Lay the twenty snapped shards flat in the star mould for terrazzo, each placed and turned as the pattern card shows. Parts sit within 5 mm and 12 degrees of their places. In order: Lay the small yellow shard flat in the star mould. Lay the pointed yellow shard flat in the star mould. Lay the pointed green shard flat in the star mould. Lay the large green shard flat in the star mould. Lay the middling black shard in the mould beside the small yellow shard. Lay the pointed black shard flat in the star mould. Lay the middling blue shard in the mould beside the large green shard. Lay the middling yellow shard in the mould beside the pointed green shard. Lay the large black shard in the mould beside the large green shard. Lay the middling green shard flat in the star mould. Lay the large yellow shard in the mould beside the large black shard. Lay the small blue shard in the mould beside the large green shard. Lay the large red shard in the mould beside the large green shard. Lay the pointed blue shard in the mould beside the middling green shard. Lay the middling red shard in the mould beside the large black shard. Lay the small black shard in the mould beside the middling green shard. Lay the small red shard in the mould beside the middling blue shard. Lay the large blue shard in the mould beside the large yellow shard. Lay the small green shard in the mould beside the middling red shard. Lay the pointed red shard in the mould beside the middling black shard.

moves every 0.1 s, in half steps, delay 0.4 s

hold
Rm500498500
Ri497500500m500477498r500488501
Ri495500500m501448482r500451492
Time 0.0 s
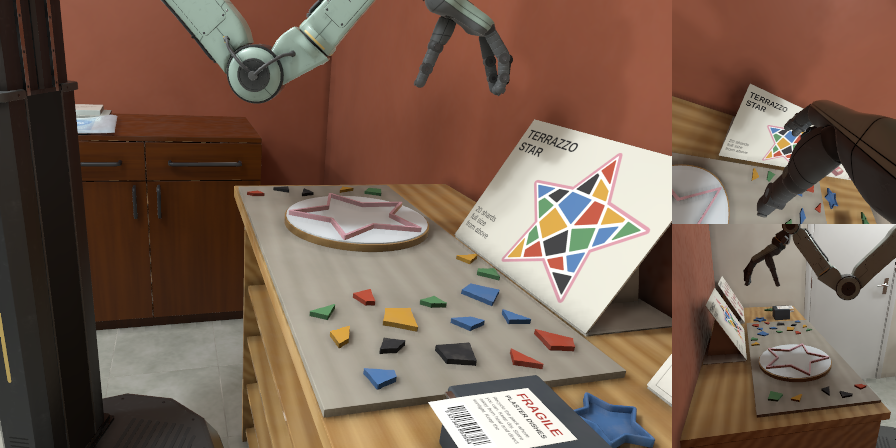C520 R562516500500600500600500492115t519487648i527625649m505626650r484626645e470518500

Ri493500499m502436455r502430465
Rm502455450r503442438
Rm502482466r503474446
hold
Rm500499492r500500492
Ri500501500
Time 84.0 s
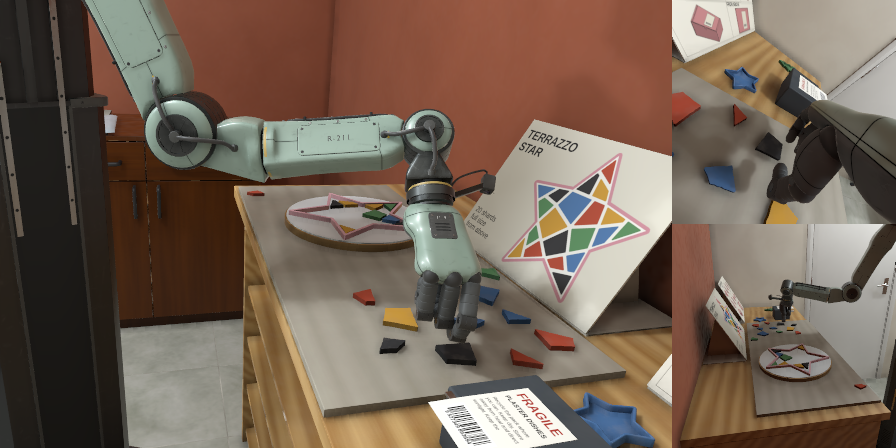C520 R547590404500600501511501401025t522526629i522587630m508552589r487548580e453535438

hold
R508510494
R515520487500502500500
R513524488
R508522491
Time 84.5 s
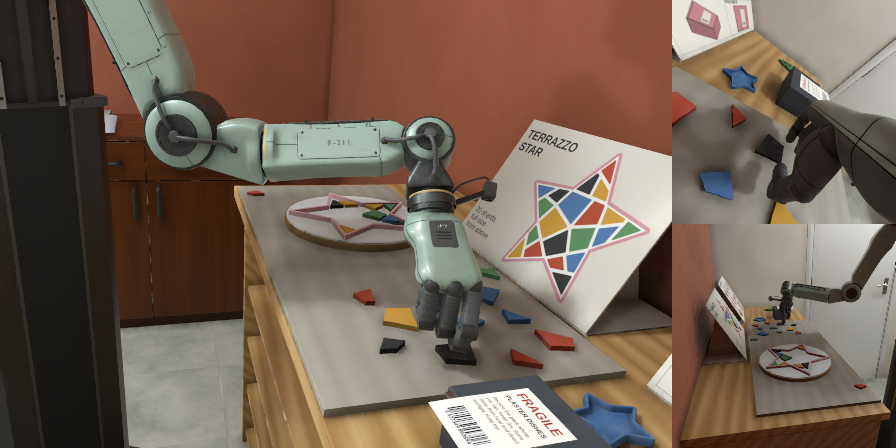C520 R547592402500600500510500401025t522526629i522587630m508552589r487548580e453535438

R504516495
R502508499t500502500i500498500
Rt500505500i501495500
hold
Ri501495500
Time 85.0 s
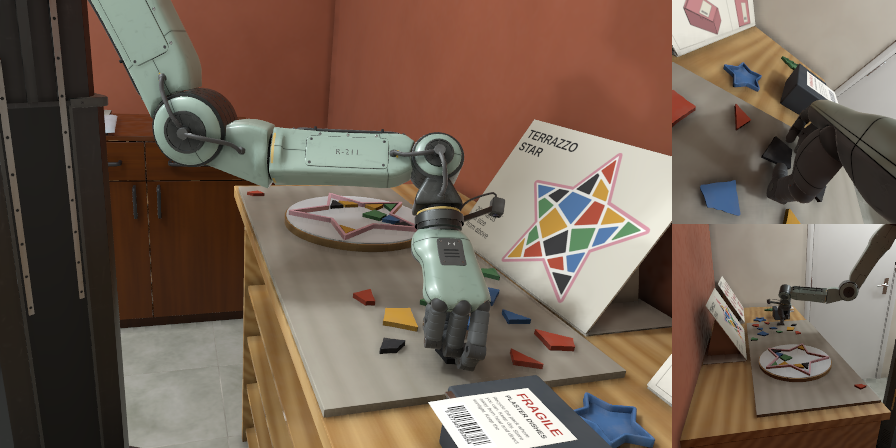C520 R549597400500600500510500400025t522526629i522587630m508552589r487548580e456533437

Rt500498500i500495500
Rt500499499i500499499
Rt500502499i500498499m500500497r500500497
Rm500500496r500500496
Rt500504499i500497499
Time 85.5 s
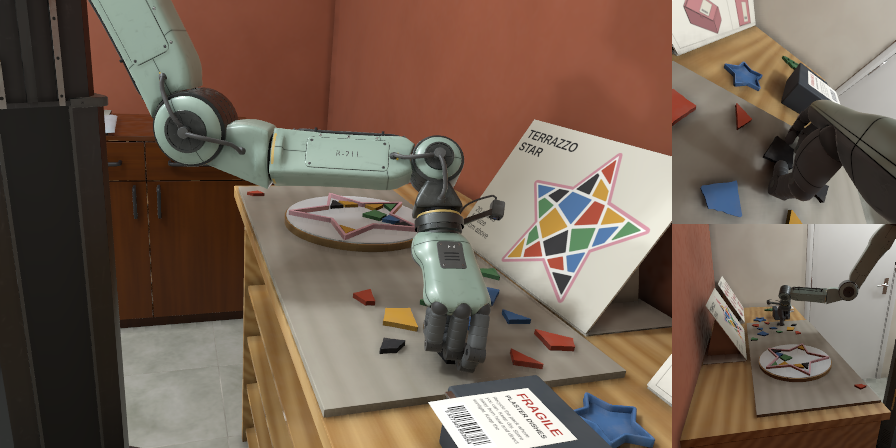C520 R550598400500600500510500400018t522530629i523582631m508552589r487548580e457533437

R499494498i501496499m500500496r500500497
R499484498m500500496r500500497
R500474503t501503499m500500496r500500497
R499464508500498500500t500504499i500495499m500500496r500501497
R495460524498492501500m500500496r500501497
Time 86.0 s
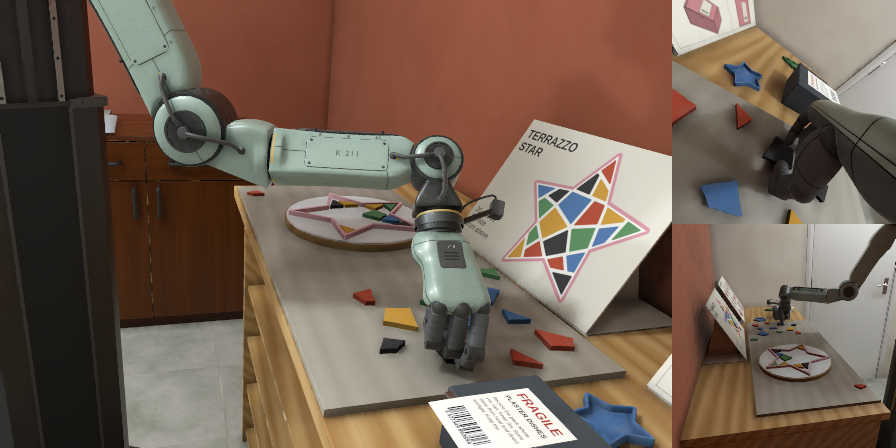C520 R550598400500600500510500400018t522530628i523581630m508552585r487548576e457533437

R489460543498488501500
R484466569500482500500i501495498m500501497r500501497
R481474591500476500500
R478486608501472502500
R475496618501468502500m500501499r500502499
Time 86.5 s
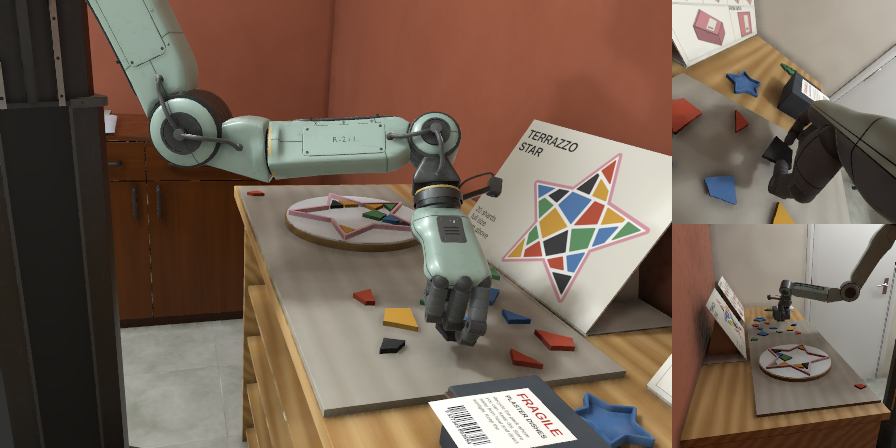C520 R549589404500600500513500401017t522531629i523581631m508552579r487549571e455534438

R474500619501466502500
R474500619501468502500
R475502621503468500500
R475502621503468500500
R475502621503468500500
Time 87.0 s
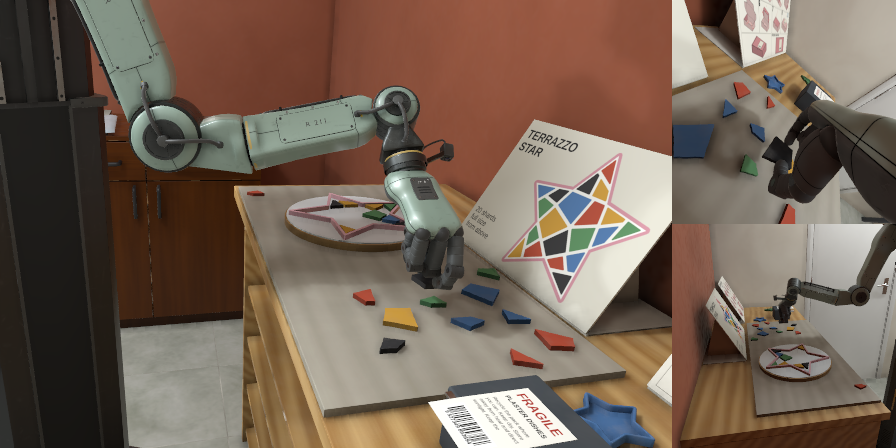C520 R543584431500600499538499408018t522531629i523581631m508554576r486551568e445538445

R475500621503466500500
R475502621501466502500
R473502622501468502500
R473504622503468500500
R474506619503466500500
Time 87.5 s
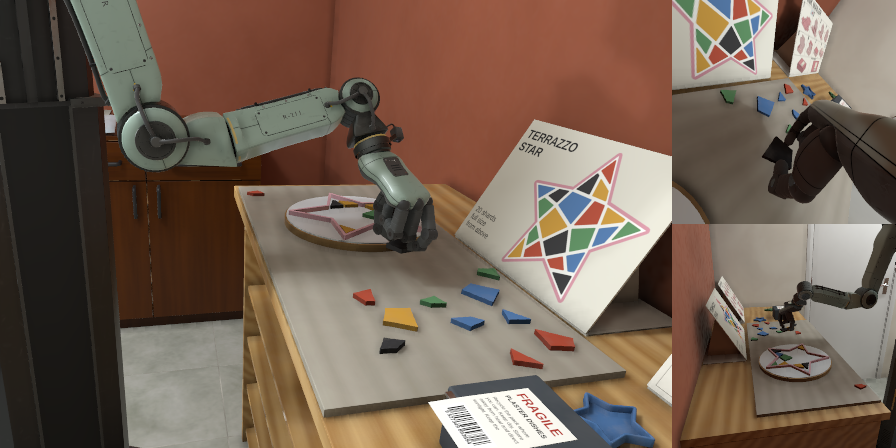C520 R537584464500600499564499423018t522531629i523581631m508554576r486552568e436540450

R476508615503468500500
R480508607503472500500
R483510587503476500500
R486510565503482500500
R491508539503488500500
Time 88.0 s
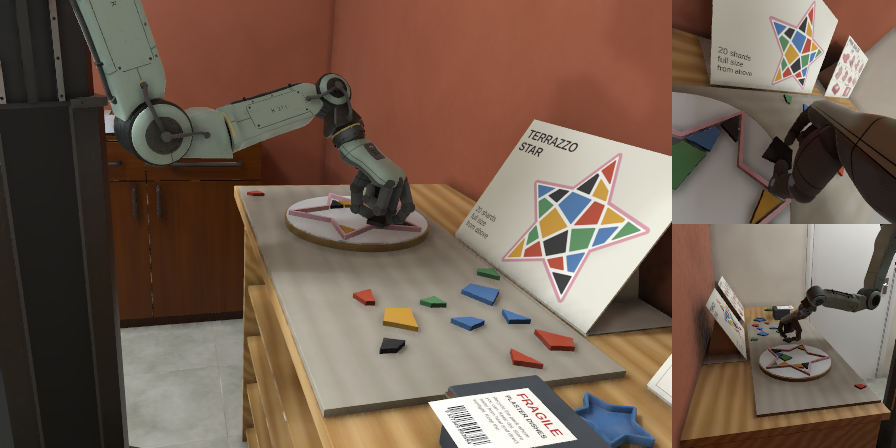C520 R531585494500600499583499444018t522531629i523581631m508554576r486552568e435540457

R497506520
R499506506
hold
R500500500
hold
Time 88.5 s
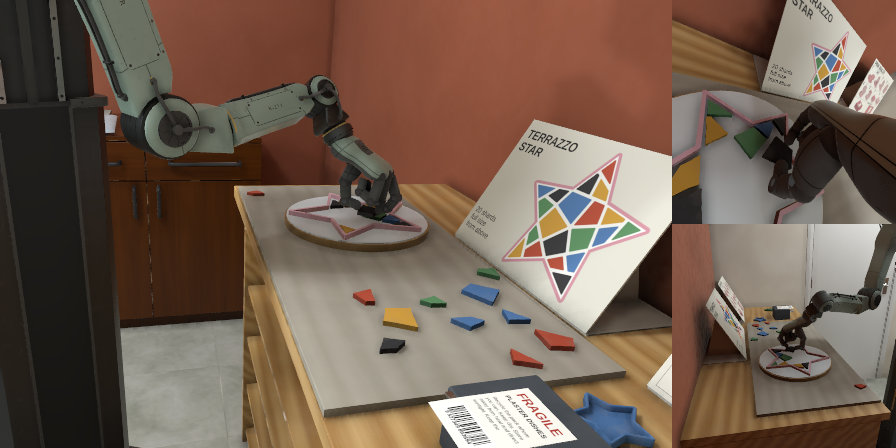C520 R527587515500600500592500462018t522531629i523581631m508554576r486552568e436538463

hold
R500508500
R500516500500498500500
R499520498
R499518498
R499514498
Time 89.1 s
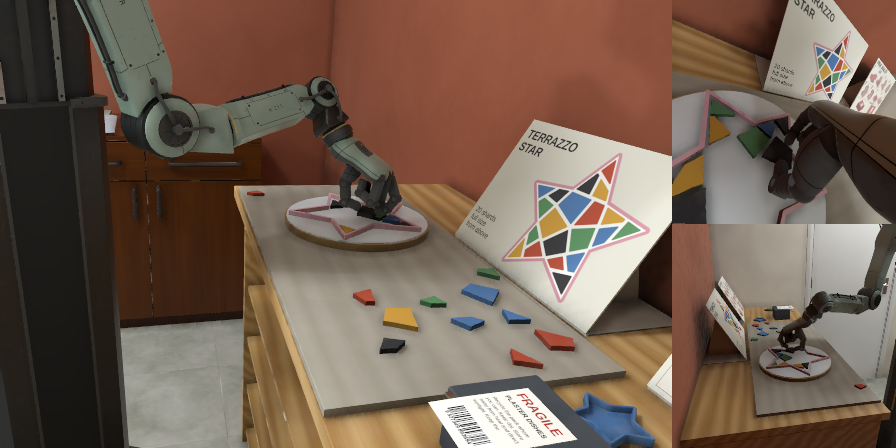C520 R527588516500600501592500462018t522531629i523581631m508554576r486552568e436538463

R500508500t500503499i501496498
Rt500501500i500499500
R500502500t500499500i500501500
hold
Rt500499500i500502500
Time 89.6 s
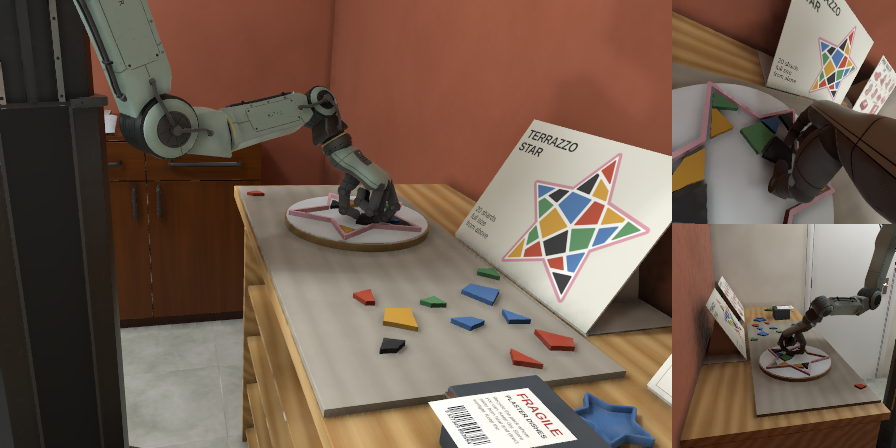C520 R527593516500600500593500463018t522531629i523581631m508554576r486552568e435538463

Rt500498500
Rt500498500i500502500
Ri500502500m500499503r500499503
Rm500499507r500498506
R500494500m500500507r500499506
R502488499t500501500m500500507r500499506
R503482498m500500506r500499505
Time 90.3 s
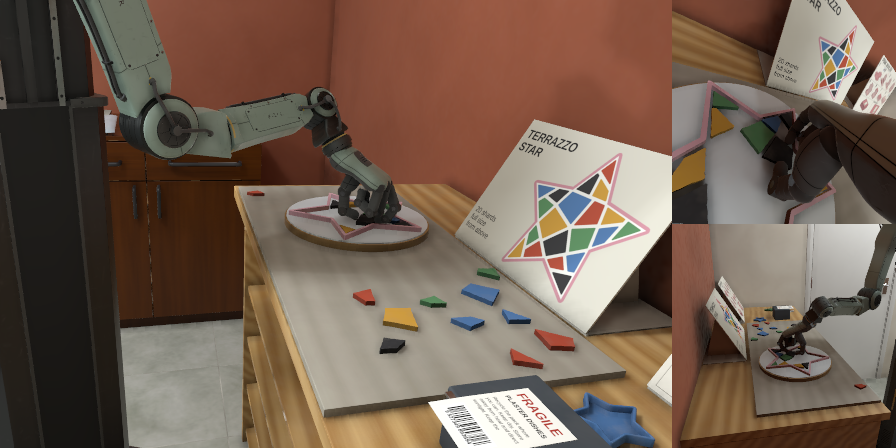C520 R527593516500600500593500463021t522528629i523583631m508554576r486552568e435538463

R506478495t500499500i500501500m500499505r500498505
R517474483498498501500m500499504
R535474467498496501500
R556478448500492500500
R576484431500490500500
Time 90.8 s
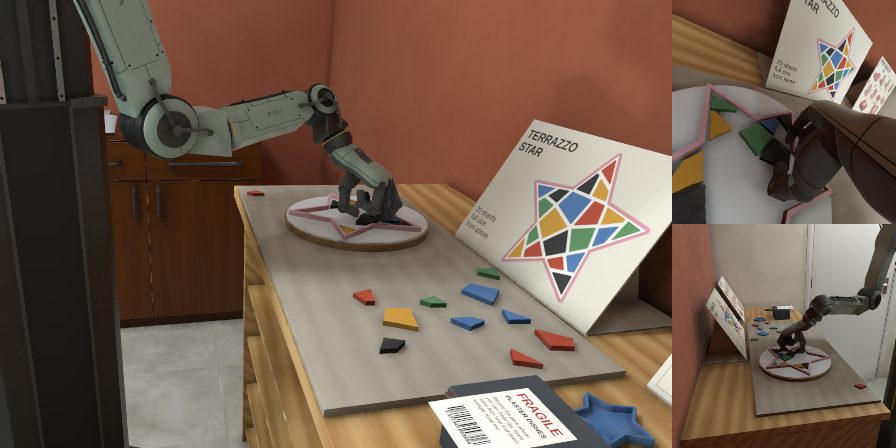C520 R527591516500600501593500463021t522528629i523584631m508553586r487550576e435538463

R588490420499490498500
R595498413500488497500
R597506409502488499500
R597510409499488498500
R593514414499488498500
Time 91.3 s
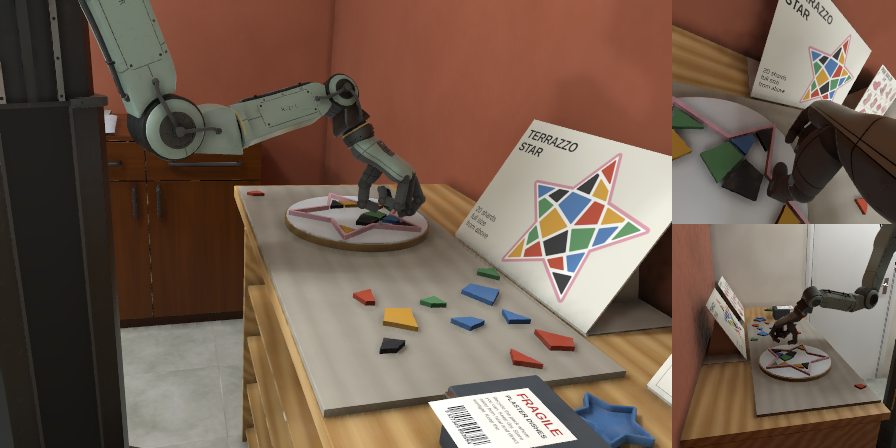C520 R539585504499600500595501468023t522527629i523585631m508552590r487548579e440538460

R588518420500488497500
R571518435500492497500
R550518450500494497500
R529518471
R513514488
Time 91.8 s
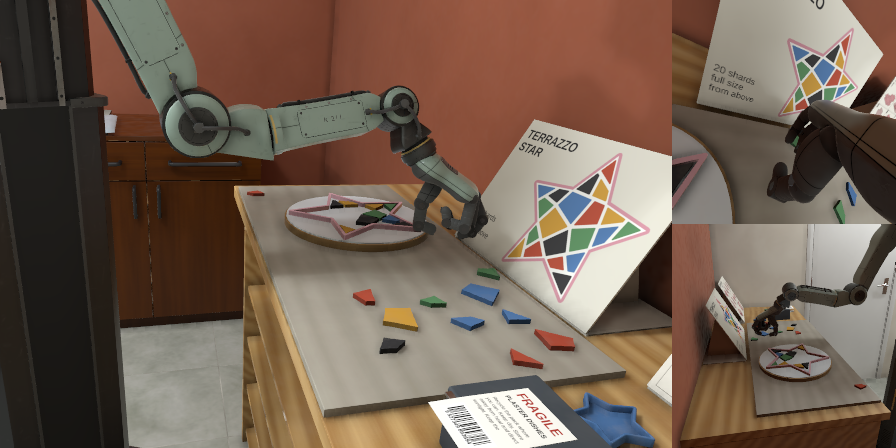C520 R565586479499600500598501479023t522527629i523585631m508552590r487548579e453534454

R503510498499500498500
hold
hold
R500500500
hold
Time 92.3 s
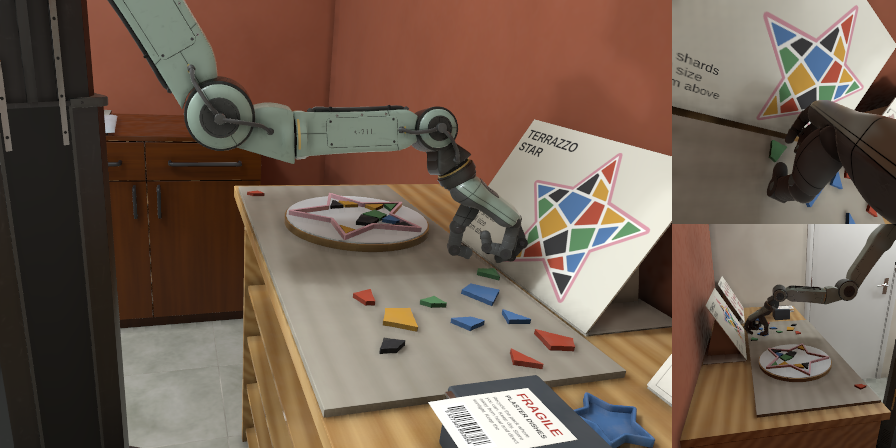C520 R577591467500600500599500484023t522527629i523585631m508552590r487548580e462530451

hold
R509510506
R517520510
R516524508
R511524504
R506514501
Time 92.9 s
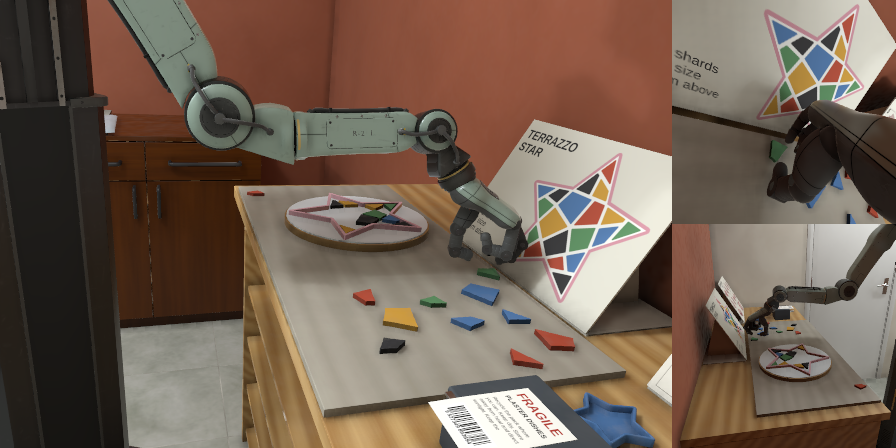C520 R577592467500600500599500484023t522527629i523585631m508552590r487548580e462530451

R500508500t500502500i500498500
Rt500505500i500495500
Ri500495500
Ri500495500
Rt500500499i501495500
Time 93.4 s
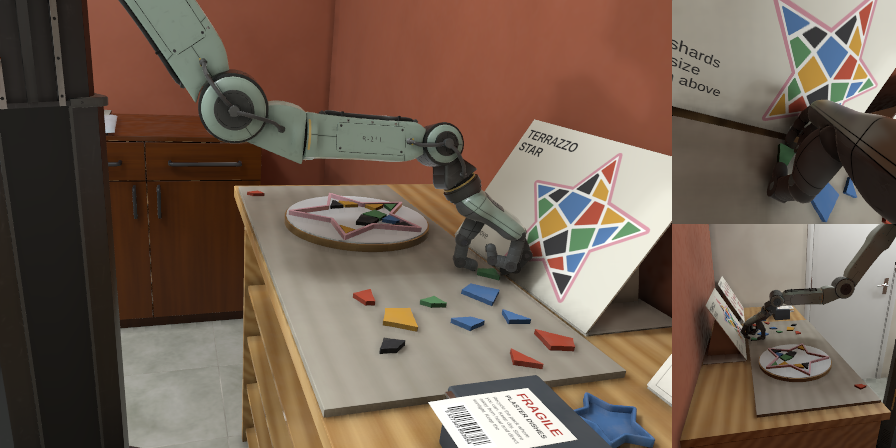C520 R581597469500600500599500484023t522527629i523585631m508552590r487548580e467527452

Rt500499499i500498499m500500499
Rt501502498i501497498m500500497r500500497
Rt500504499m500499496r500500496
Rt500505499i501495499m500500496
R500492500i501494498m500500496r500500497
